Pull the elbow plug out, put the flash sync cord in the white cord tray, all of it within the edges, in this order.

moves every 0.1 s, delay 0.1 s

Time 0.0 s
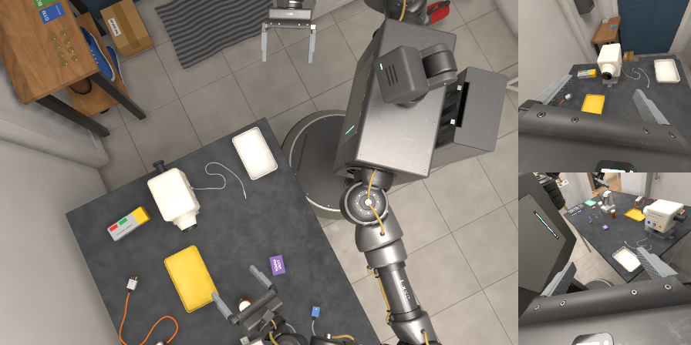C583 R518750354497543410400503505110e540761461 L482755213436543564577543547110e592734170

hold
B497500505
B491500519
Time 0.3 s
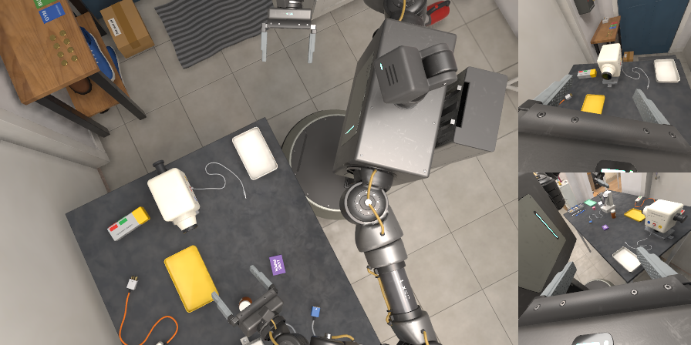C583 R518750354497543410400503505110e540761461 L483755213436543564577543548110e592734170

L502499499 B483499537
L504499497 B475499553
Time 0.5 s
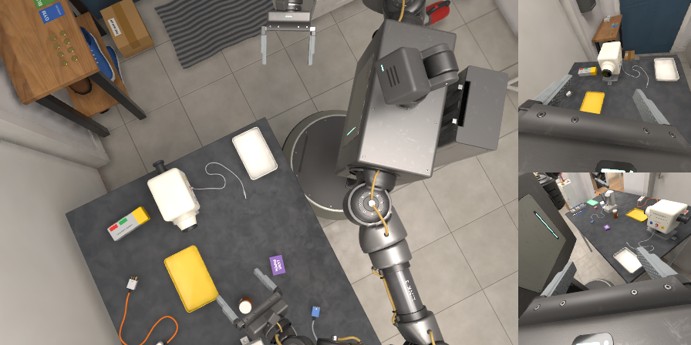C583 R519750352500542409400504502110e539761459 L488755209434543562575543550110e597734170

B471498561
R502499499 B469498564
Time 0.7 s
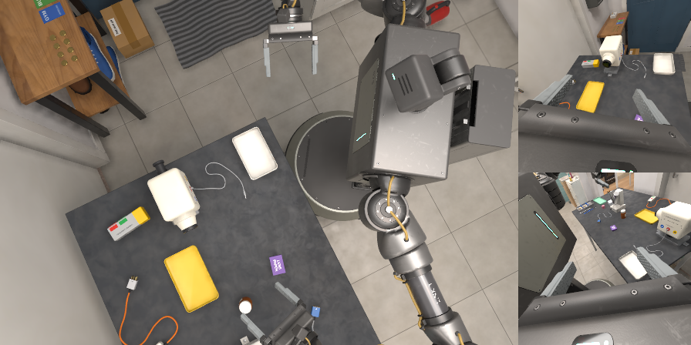C583 R523750343508542410400503493110e533761454 L504755198429543556571543556110e614734169

R500500500 L501499501 B471498561
B475499552
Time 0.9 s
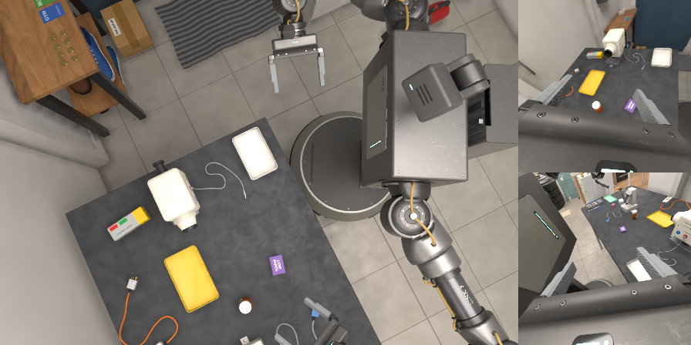C583 R528750334516543411401503483110e527761445 L524755188424543549565543563110e635734170

B482499538
L497500501 B490500520
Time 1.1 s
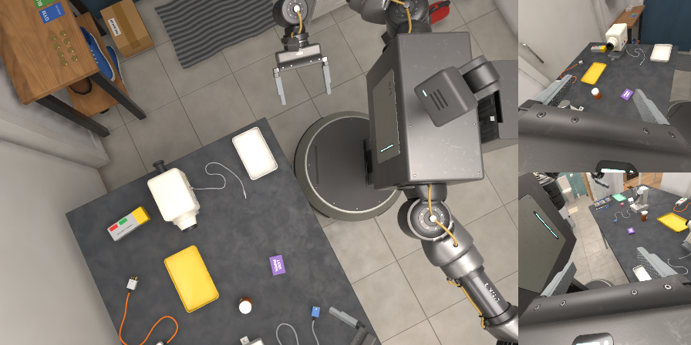C583 R531750329522543412403503477110e522761438 L536755183421543544561543567110e653734173

L496501501
R497501502
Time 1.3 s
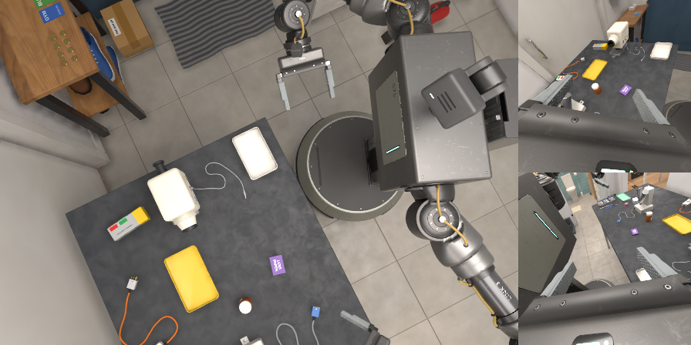C583 R533750326525543413403503474110e520761434 L543755180419543541558543569110e660734175

hold
hold
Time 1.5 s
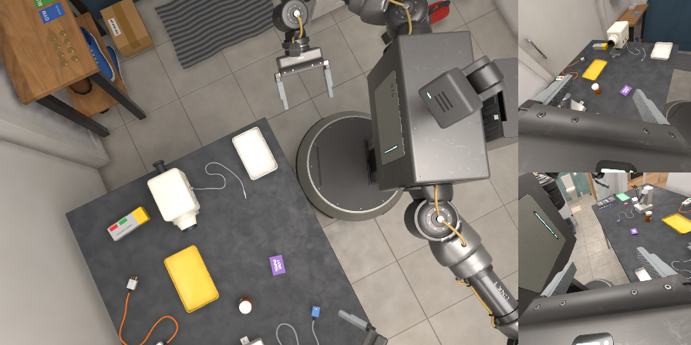C583 R532750327525543413403503474110e520761435 L542755181420543541558543569110e660734174

L502499500
hold
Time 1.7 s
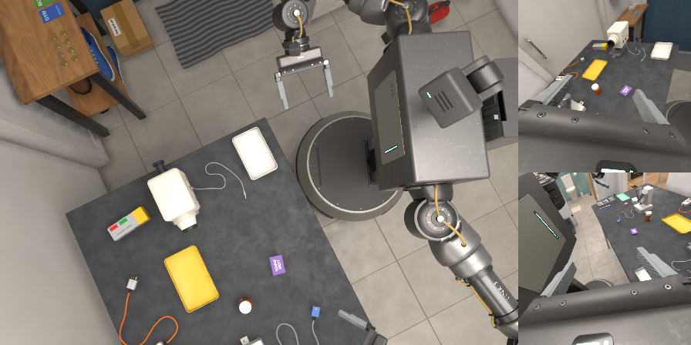C583 R533750327525543413403503474110e520761435 L542755181420543541558543569110e660734174

hold
hold
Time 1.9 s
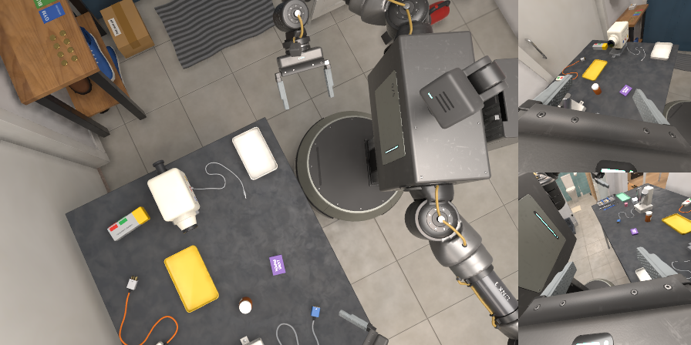C583 R533750327525543413403503474110e520761435 L542755181420543541558543569110e660734174

hold
hold
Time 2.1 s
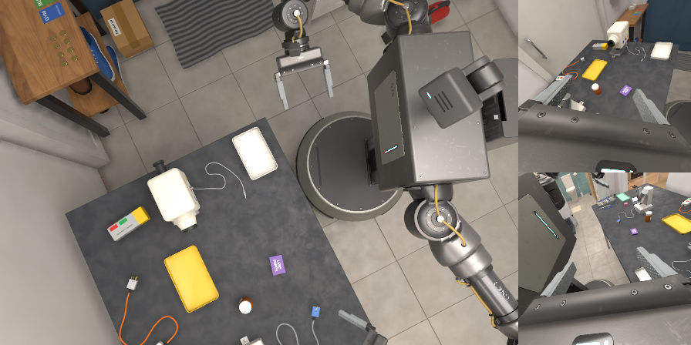C583 R532750327525543413403503474110e520761435 L542755181420543541558543569110e660734174

R490507493502506499493
R478514485505512498485
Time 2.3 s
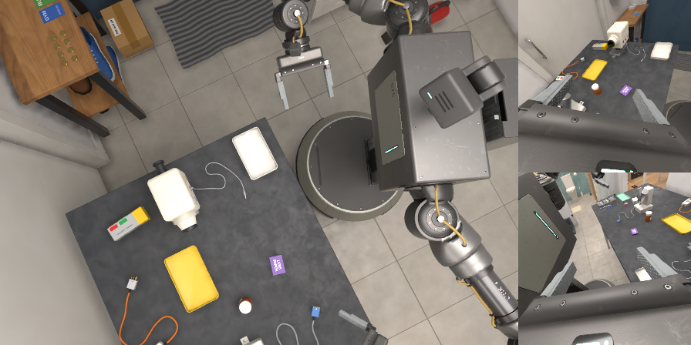C583 R532750327524543413403503475110e520761435 L542755181420543541558543569110e660734174

R470520480506516498500
R467521478507518498490
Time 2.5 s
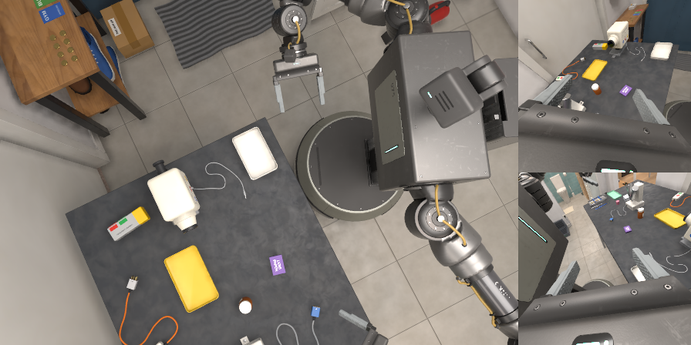C583 R527754323517546413401506484095e519761432 L542755181420543541558543569110e660734174

R467522477507519498500e485494476
R467522477507520498491e486487480
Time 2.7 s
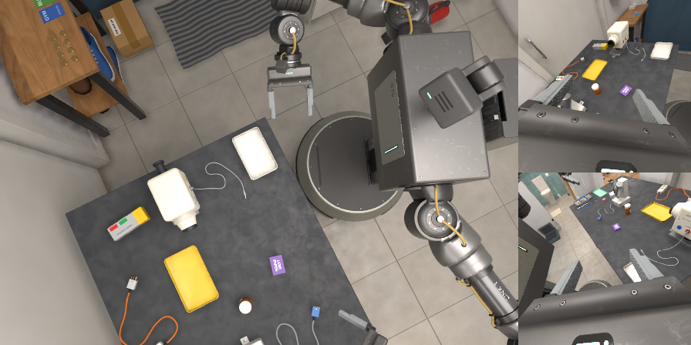C583 R520758318506550413400508497086e516761428 L542755181420543541558543569110e660734174

R466523478508520498500e485483478
R465523479508520497492e485480476
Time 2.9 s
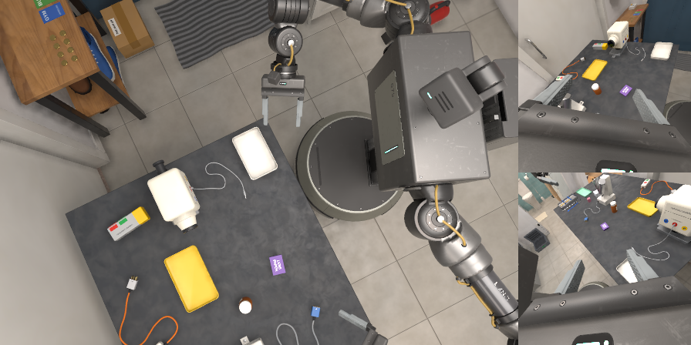C583 R514763314496554416401510511077e513759424 L542755181420543541558543569110e660734174

R465523479507520497500e486480474
R466522479507520498491e486478474
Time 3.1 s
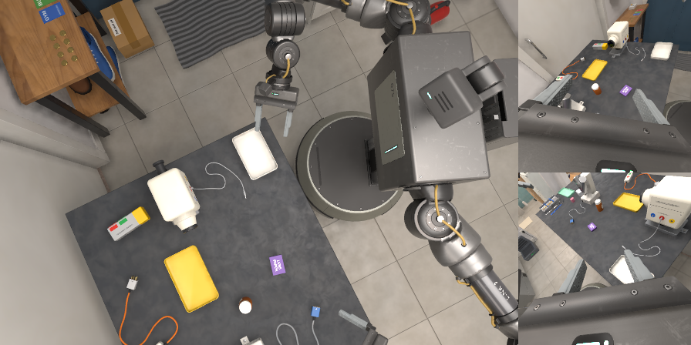C583 R506768309486559420404511525069e510755419 L542755181420543541558543569110e660734174

R467522479507519498500e487477468
R467522479508520498491e486474464
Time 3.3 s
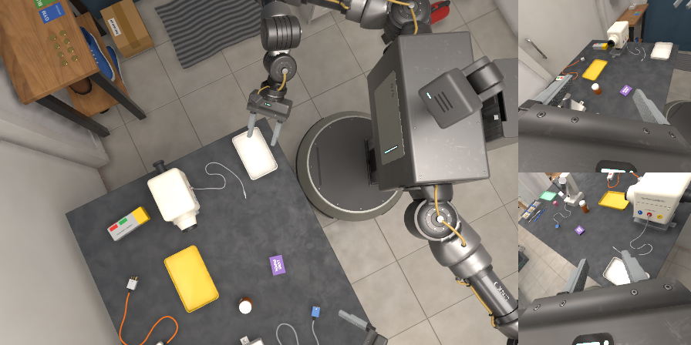C583 R501771306479562424407511535060e507751414 L542755181420543541558543569110e660734174

R467522480508520498500e487474462
R467522480507519498492e489475461
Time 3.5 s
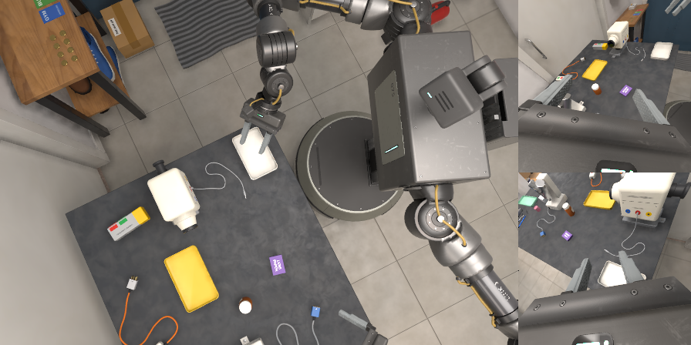C583 R494776302471566431413511548051e504746406 L542755181420543541558543569110e660734174

R467521480507519498500e493476457
R468522481507520498491e494475451
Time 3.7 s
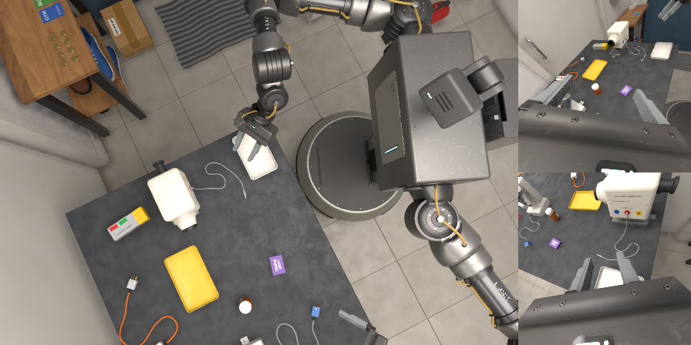C583 R488781297463570439420510559043e502742399 L542755181420543541558543569110e660734174

R468522481508520498500e498477450
R468521481508519498491e501477448
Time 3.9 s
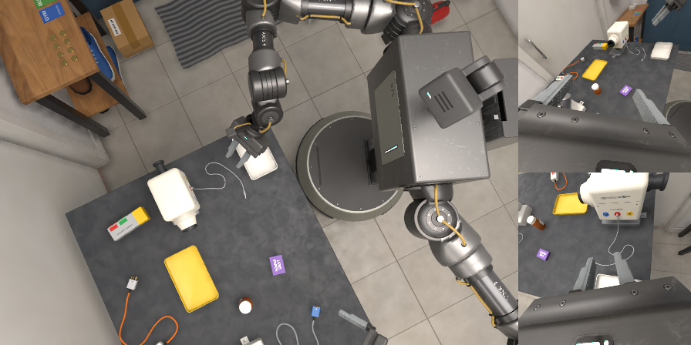C583 R480786293455575451432507573034e501737389 L542755181420543541558543569110e660734174

R468522481508520498500e504487445
R468523482507519498500e506497445
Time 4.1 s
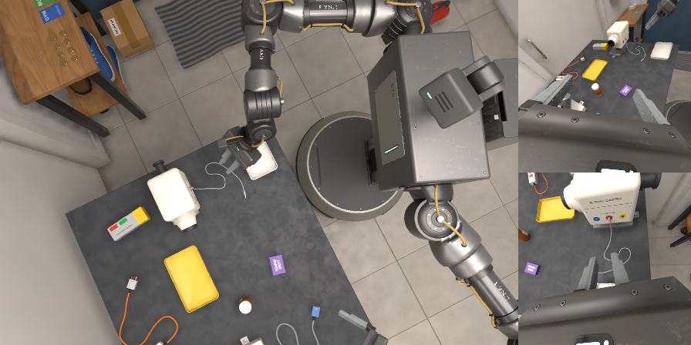C583 R473791289451578461442504581025e501733379 L542755181420543541558543569110e660734174

R467527482505513498500
R466530482502507499500
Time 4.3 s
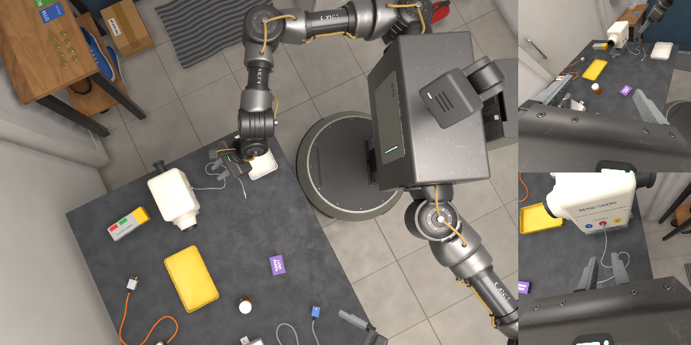C583 R466796285448581471453501588025e502732367 L542755181420543541558543569110e660734174

R471528486
R478521490500501501500
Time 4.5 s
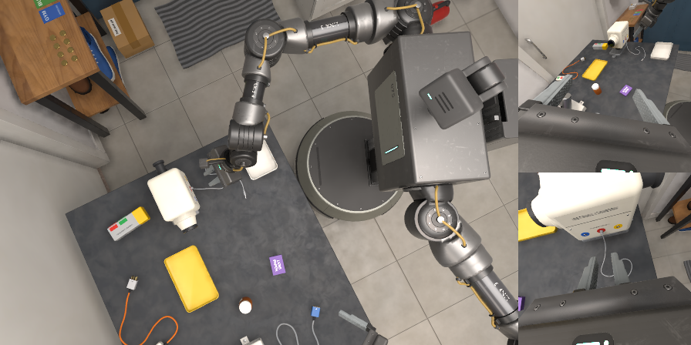C583 R460802281448581474456500590025e503735360 L542755181420543541558543569110e660734174

R488511495
hold
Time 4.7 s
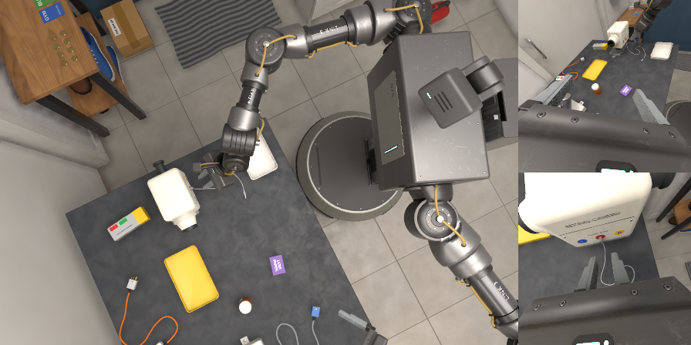C583 R456806279448581474456500590025e504738357 L542755181420543541558543569110e660734174

hold
R499500500
